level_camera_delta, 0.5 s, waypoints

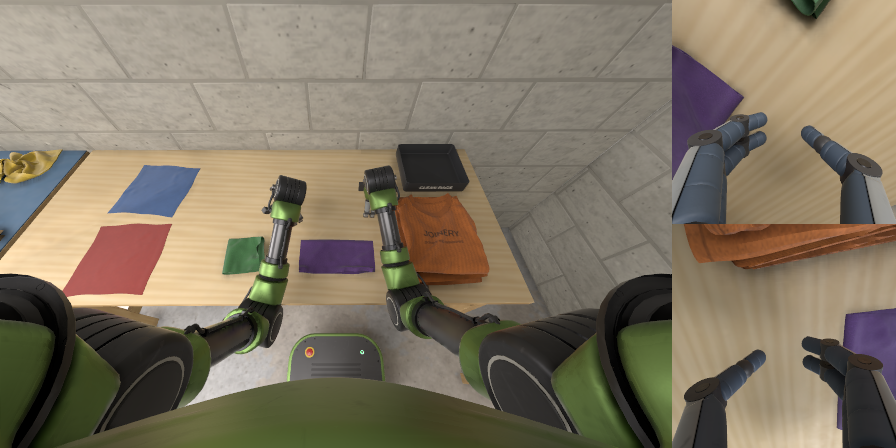R 122 692 505, 0 100 0, -3 0 -100, 40, tips 0 -29 146, 12 28 146, -12 28 147. L -164 685 464, 1 100 6, -60 -4 80, 37, tips 0 28 146, 12 -27 147, -12 -26 147. Base. Head 0 58. Camera 771, 0 85 53, 100 0 0

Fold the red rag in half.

R502504515500500500499t500500500i500500500m500500500 L538507543495548502502t500501500i500500500m500500500
